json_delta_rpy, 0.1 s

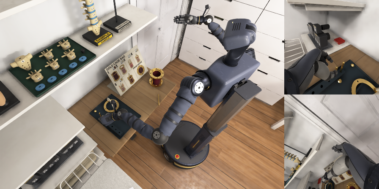R 601 -123 1373, 1 100 -4, 100 -1 -9, 96, tips 15 -12 123, 21 106 124, 4 106 125, -13 107 122, -28 104 102. L 379 707 968, 62 5 -78, 4 -100 -3, 19, tips 15 -23 124, 15 -70 126, 6 -43 74, -10 -40 66, -21 -39 59. Base. Camera -243 752 2058, 48 -30 -82, -53 -85 0

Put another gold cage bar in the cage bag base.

{"left": {"position": {"x": 2.0, "y": 0.0, "z": -3.1}, "grip": 0.18, "thumb": {"thumb_x": 0.8, "thumb_y": -2.6, "thumb_z": 0.0}, "index": {"index_x": 0.0, "index_y": 3.6, "index_z": 0.1}}}
